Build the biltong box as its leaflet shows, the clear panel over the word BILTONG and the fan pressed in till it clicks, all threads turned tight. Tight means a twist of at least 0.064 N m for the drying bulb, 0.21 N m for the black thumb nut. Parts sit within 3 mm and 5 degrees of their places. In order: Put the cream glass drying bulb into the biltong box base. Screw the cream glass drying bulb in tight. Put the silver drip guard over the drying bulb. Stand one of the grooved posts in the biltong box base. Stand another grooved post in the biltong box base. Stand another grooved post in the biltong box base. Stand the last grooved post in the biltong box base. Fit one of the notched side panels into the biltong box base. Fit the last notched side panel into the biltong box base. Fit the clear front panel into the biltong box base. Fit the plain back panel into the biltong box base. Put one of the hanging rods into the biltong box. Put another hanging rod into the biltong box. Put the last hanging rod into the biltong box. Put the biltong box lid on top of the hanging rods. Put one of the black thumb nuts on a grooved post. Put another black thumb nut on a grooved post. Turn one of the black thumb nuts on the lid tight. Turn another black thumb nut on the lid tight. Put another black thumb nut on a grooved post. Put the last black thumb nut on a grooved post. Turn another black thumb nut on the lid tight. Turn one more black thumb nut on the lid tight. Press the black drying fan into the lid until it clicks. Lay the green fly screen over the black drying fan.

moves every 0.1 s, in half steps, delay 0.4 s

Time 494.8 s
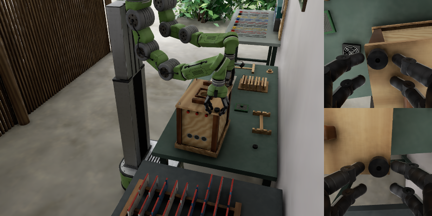C533 R562696547499600500593501463035t518475646i518526646m482525647r482475647e506659593 L590696622500600500448500414037t518526647i518473646m482474646r482526646e537640678

Rm500495500r500505500
Rt500505500i500495500m500495500r500505500
Rt500505500i500495500m500495500r500505500
Rt500499500i500500499m500495500r500505500
Rt500499500i500501500m500495500r500505500
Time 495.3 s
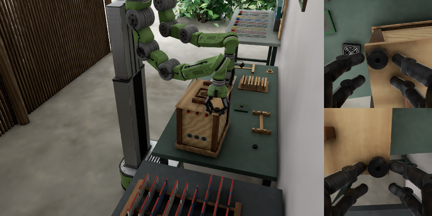C533 R562696547499600500593501463031t518476646i518524646m482523647r482477647e506659593 L590696622500600500448500414037t518526647i518473646m482474646r482526646e537640678

Rm500494500r500505500
Rm500494500r500505500
Rm500494500r500505500
Rm500494500r500505500
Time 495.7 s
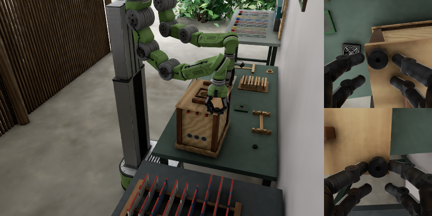C533 R562696547499600500593501463025t518480647i518521647m482517647r482483647e506659593 L590696622500600500448500414037t518526647i518473646m482474646r482526646e537640678

R499498502m500494500r500506500
Rm500494500r500506500
Rt500507498i500490497m500490496r500509496
Rt500523491i500468486m500471482r500529482
